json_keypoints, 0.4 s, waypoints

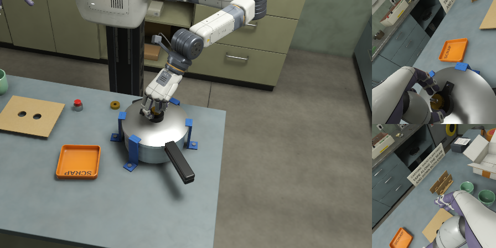R 482 -176 1155, 57 59 -58, 50 -80 -33, 96, tips 15 -12 123, 21 106 124, 4 106 125, -13 107 122, -28 104 102. L 579 277 955, 0 0 -100, -85 52 0, 36, tips 15 -21 124, 24 -73 125, 6 -73 125, -10 -41 66, -21 -38 59. Camera 1412 413 1777, -69 -3 -72, -14 99 9
{"right": {"points": [414.4, -247.1, 1224.4, 453.8, -129.9, 1174.5, 511.2, -223.0, 1136.0], "thumb": [14.9, -12.0, 123.1], "index": [21.1, 105.6, 124.2], "middle": [3.9, 106.3, 125.3], "ring": [-12.5, 106.7, 121.6], "little": [-28.1, 104.4, 102.2]}, "left": {"points": [578.7, 276.2, 1075.5, 554.7, 291.5, 955.5, 602.7, 261.8, 955.4], "thumb": [15.1, -21.2, 124.1], "index": [23.7, -72.6, 125.4], "middle": [6.3, -72.8, 125.4], "ring": [-9.6, -40.6, 65.9], "little": [-21.1, -38.5, 58.9]}}

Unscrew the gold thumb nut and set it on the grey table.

{"right": {"points": [414.6, -247.2, 1223.9, 454.0, -130.0, 1174.1, 511.4, -223.1, 1135.5]}, "left": {"points": [578.3, 277.4, 1074.2, 571.1, 305.3, 954.3, 585.8, 250.5, 954.1], "thumb": [15.0, -21.4, 124.1], "middle": [6.3, -73.3, 125.4], "ring": [-9.6, -39.8, 66.4], "little": [-21.1, -39.5, 59.8]}}
